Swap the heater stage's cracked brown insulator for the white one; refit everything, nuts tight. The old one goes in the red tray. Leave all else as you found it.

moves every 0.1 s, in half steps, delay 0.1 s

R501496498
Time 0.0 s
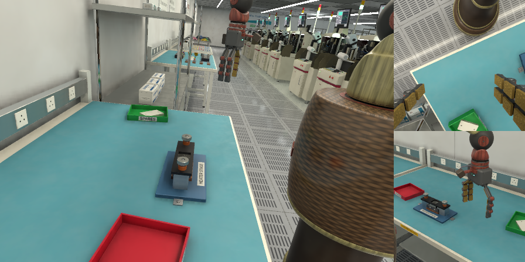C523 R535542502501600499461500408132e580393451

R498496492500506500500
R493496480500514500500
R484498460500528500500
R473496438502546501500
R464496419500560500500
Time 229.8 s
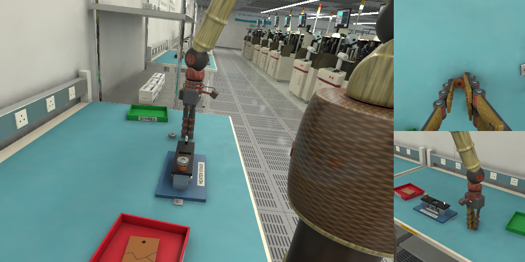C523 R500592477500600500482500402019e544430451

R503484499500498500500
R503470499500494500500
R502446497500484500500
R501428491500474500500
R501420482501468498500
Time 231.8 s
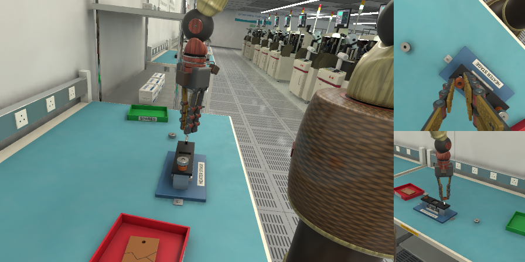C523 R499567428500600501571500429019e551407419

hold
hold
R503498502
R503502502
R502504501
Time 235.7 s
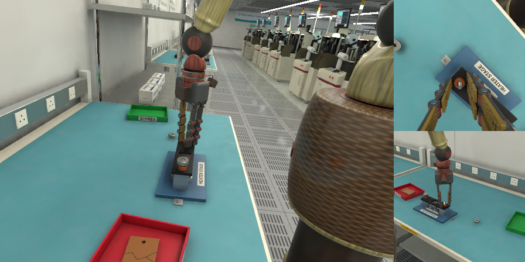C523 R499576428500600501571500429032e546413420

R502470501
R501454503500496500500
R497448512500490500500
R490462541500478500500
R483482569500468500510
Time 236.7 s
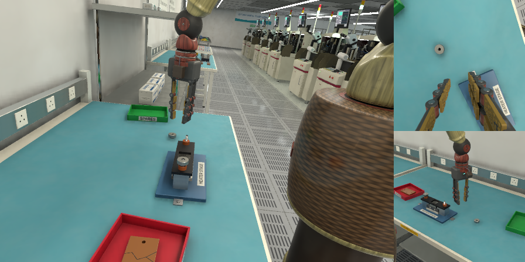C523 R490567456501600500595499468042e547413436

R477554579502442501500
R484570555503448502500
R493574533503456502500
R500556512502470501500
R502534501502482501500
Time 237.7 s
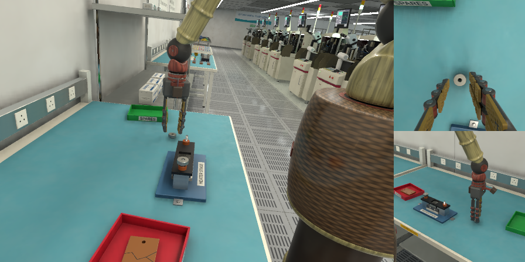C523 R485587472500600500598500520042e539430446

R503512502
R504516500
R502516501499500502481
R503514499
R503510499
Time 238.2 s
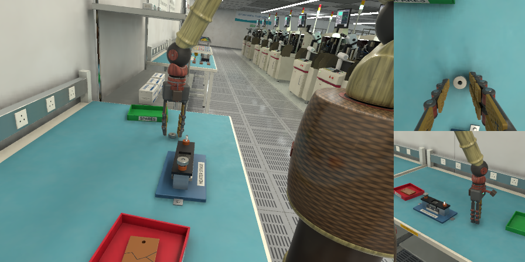C523 R485591473500600500598500520042e537434447

hold
hold
hold
hold
hold
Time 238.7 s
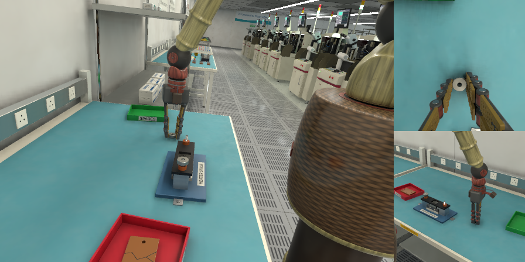C523 R485592472500600500598500520027e537434447

hold
R502484501500500500494
R502466501500498500500
R504438498500488500500
R507416492500478500500
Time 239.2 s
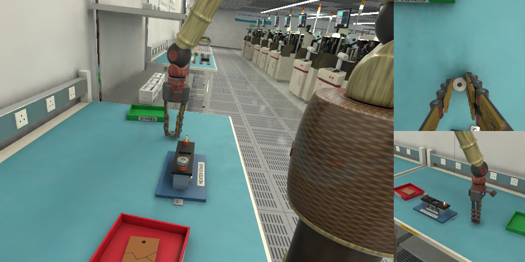C523 R485588472500600500598500522027e539429446

R509400480500464500500
R514400464501454498500
R521414440501448498500
R527436418499446497500
R533462403499450497500
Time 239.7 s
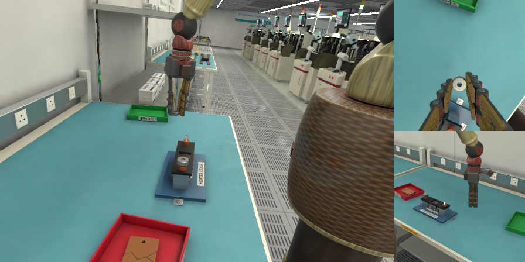C523 R489564462499600501582500557027e550410435

R534482397498456499500
R535494396498458499500
R534498397498460499500
R529510415498464499500
R523522437498468499500
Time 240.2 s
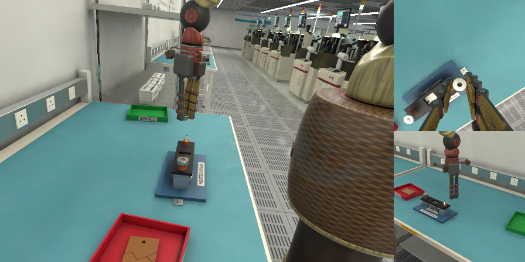C523 R497561435499600501552499585027e554404421

R515528467498476499500
R506524490497486501500
R503514499497494501500
hold
hold
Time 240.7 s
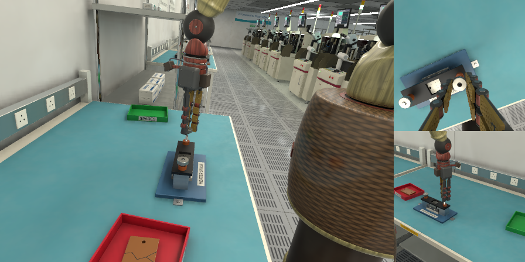C523 R499567428500600500538500592027e552407419

hold
hold
hold
R502500501
R503504502
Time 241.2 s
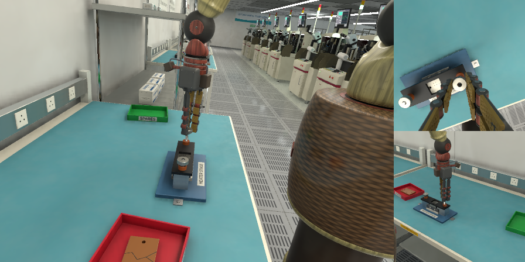C523 R499567428500600500538500592027e551407419

R503506502
R502506501
R503506499
R504506500
R504508500
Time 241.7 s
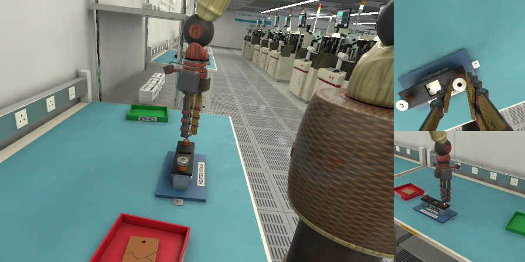C523 R499570428500600500538500592027e550409419

R502508501
R503508499
R504504500
R503500499
hold
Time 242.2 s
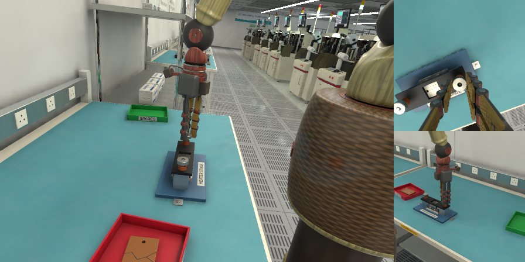C523 R499572428500600500538500592027e549410419

hold
R503500499500546500490
R503500499500592500500
R503500499499608502500
R503500499499610502500
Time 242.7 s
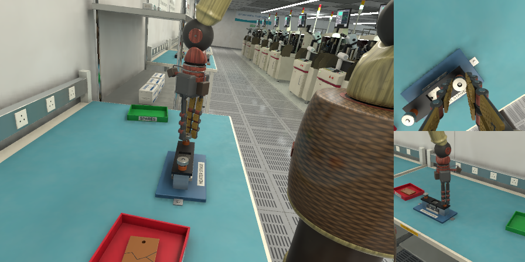C523 R499572428500600501574499567027e549410419

R503500499499612502500
R503500499499612502500
R504500500499612502500
R504500500499610502500
R504500500499610502500
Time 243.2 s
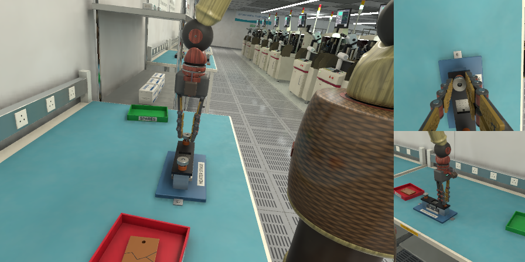C523 R499572428501600502595500470026e549410419

R504500500499606502500
R504500500499582502500
R504500500499554502500
R504500500499540502500
R504500500500538500500
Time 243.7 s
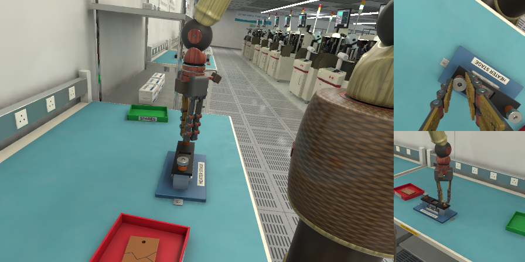C523 R499572428501600501550500413026e549410419

R504500500500538500500
R504500500500542500500
R504500500500568500500
R504500500499594502500
R504500500499608502500
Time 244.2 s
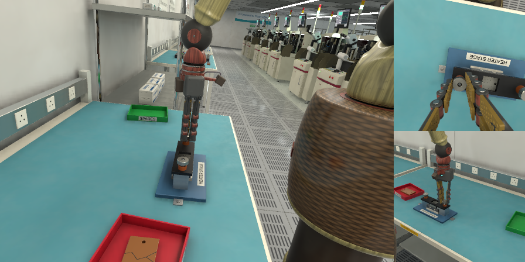C523 R499572428502600501501501400026e549411419

R504500500500612500500
R504500500500612500500
R504500500499606502500
R504500500499580502500
R504500500500552500500
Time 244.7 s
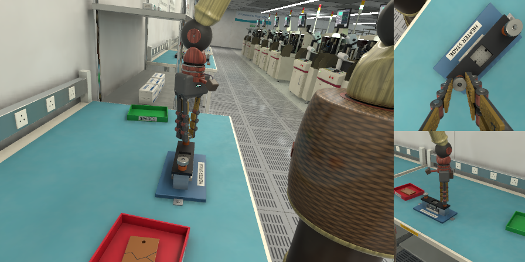C523 R499572428501600500417501444026e549411420

R504500500500540500500
R504500500500538500500
R504500500500538500500
R504500500500542500500
R504500500500568500500
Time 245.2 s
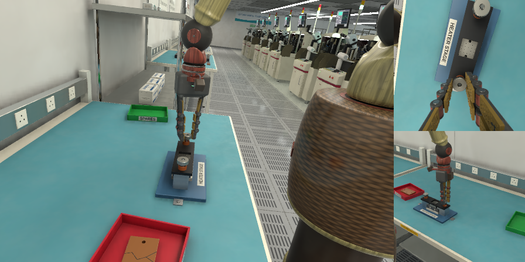C523 R499572428501600500402501479026e549411420

R504500500499596502500
R504500500499608502500
R504500500500610500500
R504500500500612500500
R504500500499612502500
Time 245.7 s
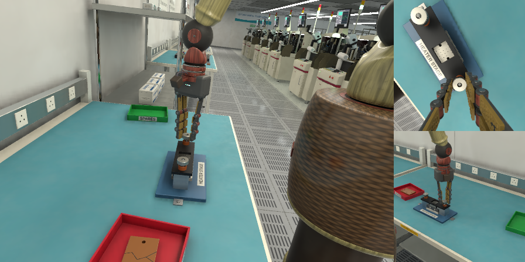C523 R499572428501600499424501565026e549410420

R504500500500612500500
R504500500500602500511
R504500500500556500500
R504500500500502500500
R504500500500448500500
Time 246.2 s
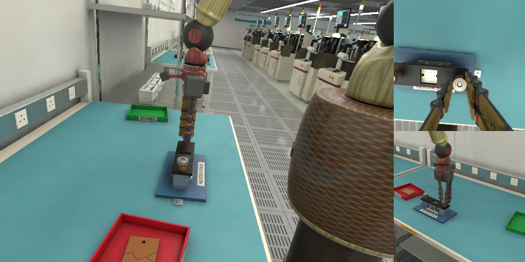C523 R499572428500600500489500599026e549410420

R504500500500410500500
R504500500500394500500
R503496502500392500500
R503496502500392500500
R502496504500392500500
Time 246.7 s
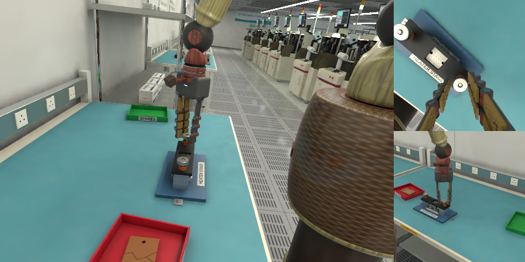C523 R500573428501600499417501556037e549411420

R503496502500392500500
R502496501500392500500
R502496501500392500500
R502496501500392500500
R503496502500392500500
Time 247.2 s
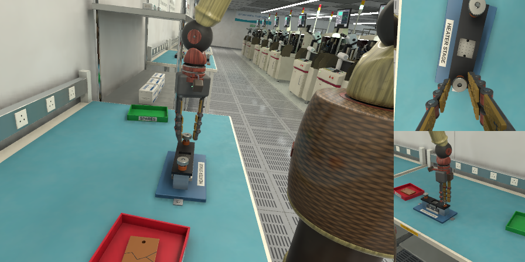C523 R499572428501600500409501458037e549411420

R503496502500392500500
R503498502500392500500
R502498501501392498500
R502496501501390498500
R502496501500390500500
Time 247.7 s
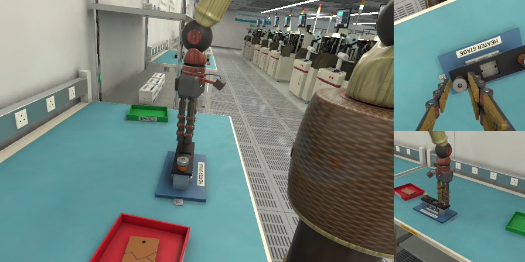C523 R499572428502600501489501401037e548411419

R502496501500392500500
R502496501500392500500
R502496501500392500500
R502496501500392500500
R500496500500392500500
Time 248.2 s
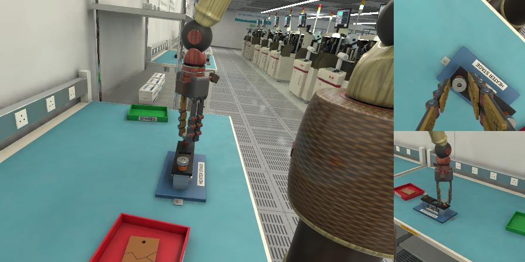C523 R499572428501600501580500440037e548410419

R502496501500392500500
R503496499500392500500
R503496499500392500500
R504498500500392500500
R504498500500392500476
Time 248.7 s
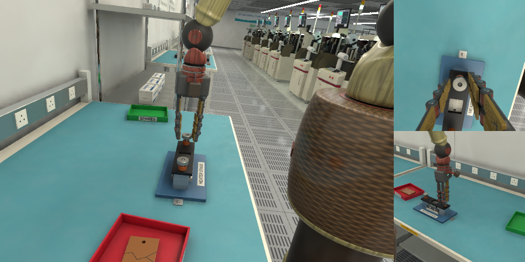C523 R499572428500600501593499537037e548410419

R504496500500392500500
R504496500500400500500
R502496501500438500500
R502498501500478500500
hold
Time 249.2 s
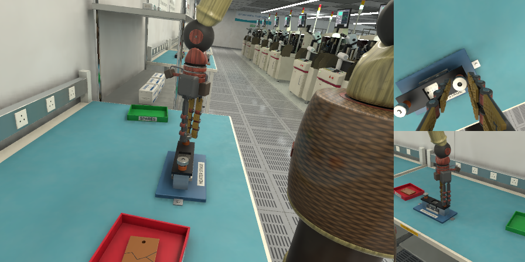C523 R499572428500600500539500592030e548410419

hold
hold
hold
R502496501500546500500
R502496501500592500500
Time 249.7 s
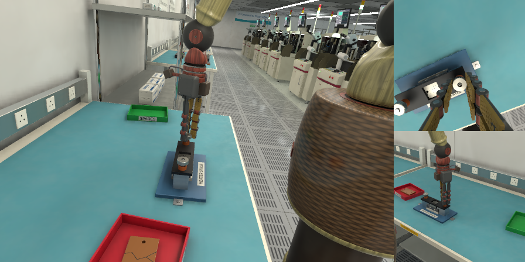C523 R499572428500600500543500590026e548410419

R502496501499608502500
R503496502499610502500
R503496502500610500500
R503496502499610502500
R503496502499610502500
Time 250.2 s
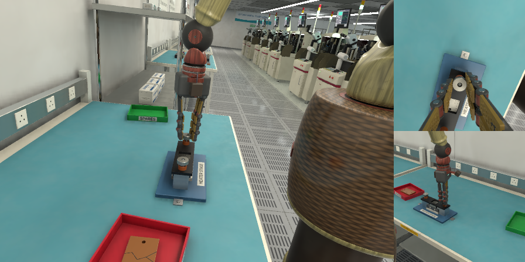C523 R499572428501600501599499510026e548410419

R503496502499610502500
R503496502499610502500
R504496500500610500500
R504496500502610501500
R504496500501604503500
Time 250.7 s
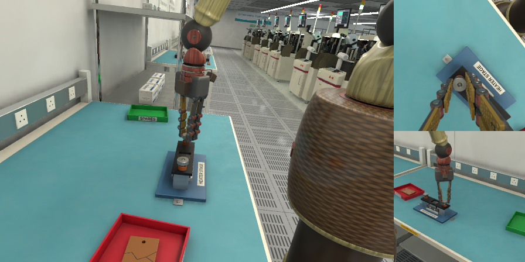C523 R499572428502600501559500419026e548410419

R504496500499578502500
R504496500500552500500
R504496500500538500500
R504496500500536500500
R504496500500536500500
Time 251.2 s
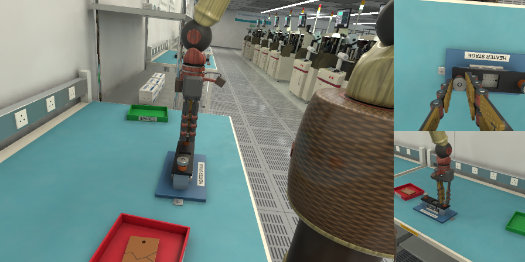C523 R499572429501600500503500400026e548411419

R504496500500540500500
R504496500500566500500
R504496500500594500500
R504496500500606500500
R504496500500610500500
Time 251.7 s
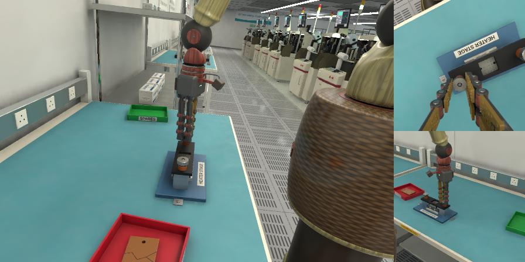C523 R499572428502600500443501418026e548411420

R504496500500610500500
R504496500500610500500
R503496499500610500500
R503496499500610500500
R503496499500610500500
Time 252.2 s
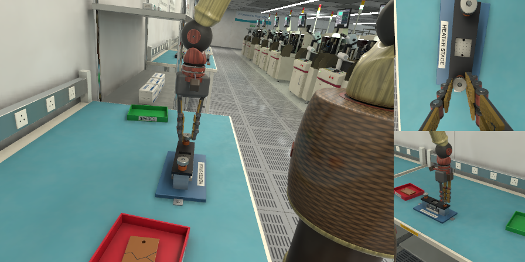C523 R499572428501600499400501508026e548411420

R503496499500608500500
R503496499502608501500
R503496499502610501500
R502496501499610502500
R502496501499600502511
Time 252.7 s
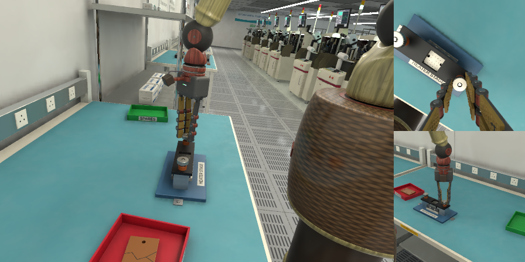C523 R499572428501600499457501590026e548410420

R502496501500556500500
R502496501500502500500
R504496500500448500500
R504496500500410500500
R503496502500394500500
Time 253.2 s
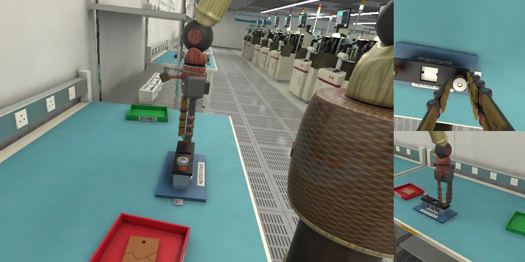C523 R499572428501600499464501593037e548410420

R501498503500392500500
R502498501500392500500
R503496502500392500500
R503496502500392500500
R503496502500392500500
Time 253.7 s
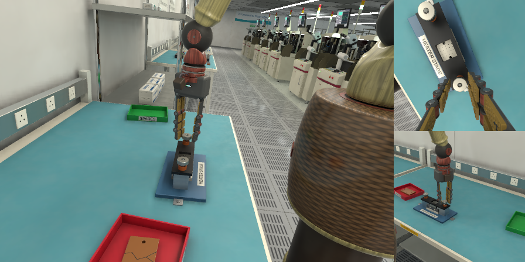C523 R499572428501600500402501518037e548411420

R502496501500392500500
R502496501500392500500
R502498501500392500500
R503498502500392500500
R502496504500392500500
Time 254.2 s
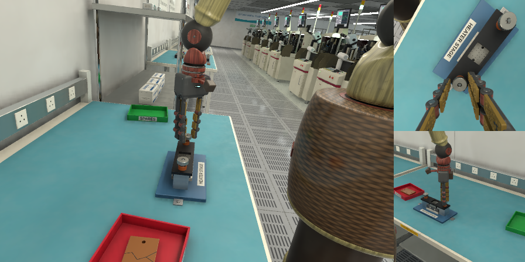C523 R499572428501600500434501425037e548411420

R501496503500392500500
R502496501500392500500
R503498499501392498500
R502498501501392498500
R502496501500392500500
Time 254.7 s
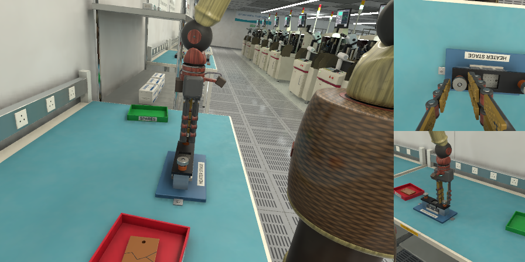C523 R499572428502600501530501405037e548411419

R502496501500394500500
R504498500500394500500
R504498500500392500500
R503496499500392500500
R503496499500392500500
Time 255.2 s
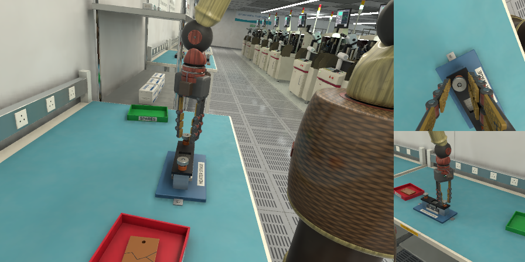C523 R499572428501600501597500476037e548410419

R503498499500392500500
R502498501500392500500
R502496501500392500476
R503496502500392500500
R504496500500400500500
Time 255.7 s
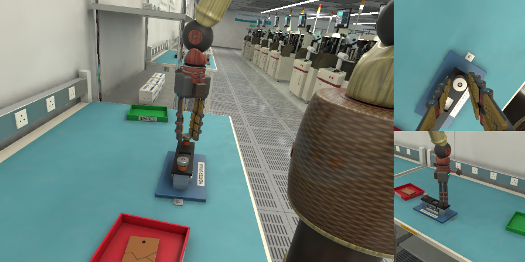C523 R499572428500600500571500570037e548410420

R503496499500438500500
R502496501500478500500
hold
hold
hold
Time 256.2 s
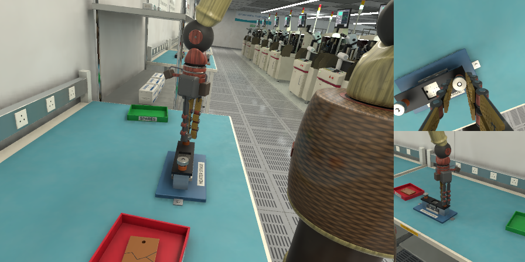C523 R499572428500600500540500592027e548410420

hold
R500496500499546502500
R500496500499592502500
R501496503500610500500
R501496503499610502500
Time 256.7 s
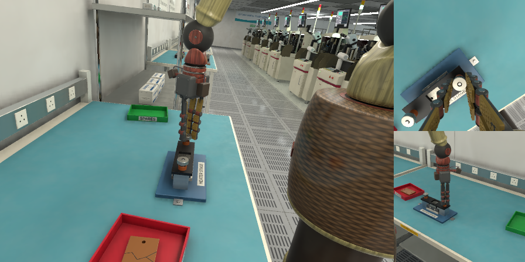C523 R499572428500600500575499566026e548410419

R501496503501610503500
R501496503502610501500
R502496504499610502500
R502496504499610502500
R502496504502610501500
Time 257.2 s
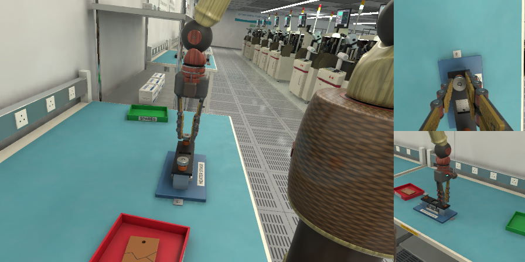C523 R499573428501600501595499469026e548410419

R505496503502610501500
R505496503502610501500
R505496503502610501500
R505496503502610501500
R506496501502608501500
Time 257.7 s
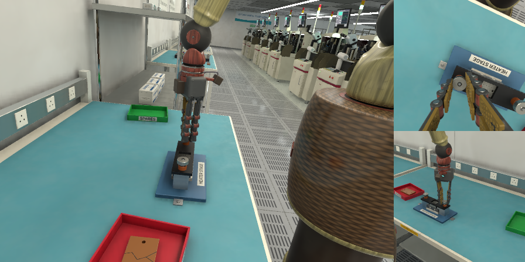C523 R499573428502600500521500402026e548411420

R506496501502608501500
R506496501502610501500
R506496501500610500500
R507496500500610500500
R505496499500610500500
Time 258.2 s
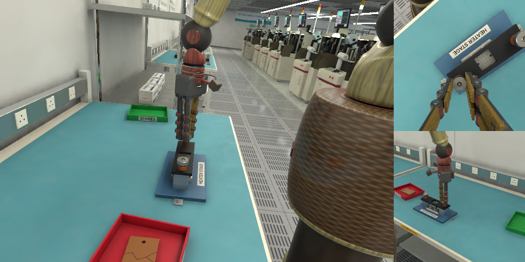C523 R499573429502600500426501432026e548411420

R505496499500610500500
R505496499500610500500
R505496499500608500500
R504496498500608500500
R504496498500610500500
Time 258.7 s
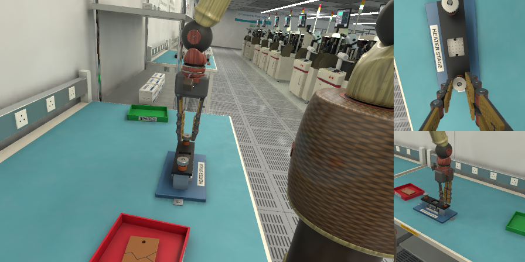C523 R499573429501600499404501529026e548411420

R504496498500610500500
R503496499500610500500
R501496498500610500500
R501496498502600501511
R501496498502554501500
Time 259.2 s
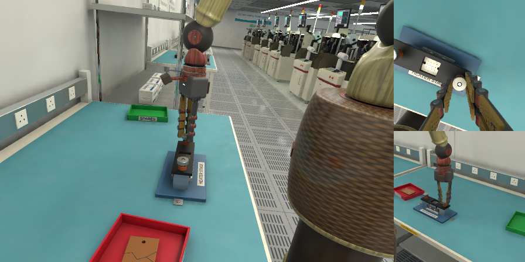C523 R500573428500600499476501597026e548410420

R501496498499502502500
R503496499500448500500
R503496499500408500500
R502496501500392500500
R503498502500392500500
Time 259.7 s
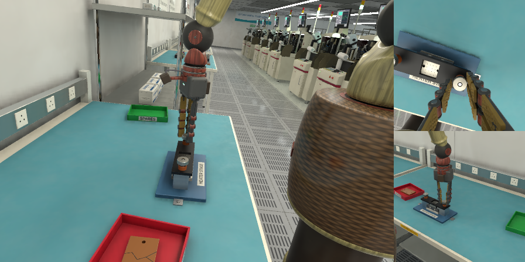C523 R499573428500600500447500585037e548410420

R503498502498392499500
R505496503498392499500
R503496502500392500500
R503498502500392500500
R502498501500392500500
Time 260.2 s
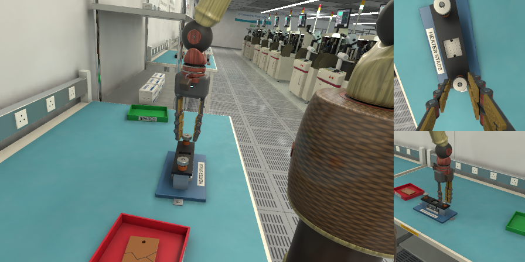C523 R500573428501600500400501498037e548411420

R502496501500392500500
R502496501500392500500
R503496502500392500500
R503496502500392500500
R502496501500392500500
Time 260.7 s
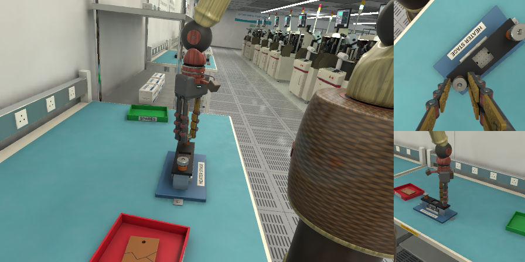C523 R500573428502600500450501414037e548411420

R502498501500392500500
R502498501500392500500
R502498501500392500500
R502496501500392500500
R502496501500392500500
